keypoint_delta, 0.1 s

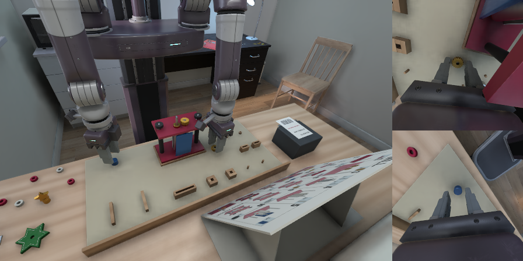R -246 445 385, 0 100 0, 8 0 100, 37. L 96 465 467, 0 100 0, -49 0 87, 37. Base. Camera 497, 3 65 76, 100 -5 0

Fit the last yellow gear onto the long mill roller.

R500500500 L501509500499500500499500500
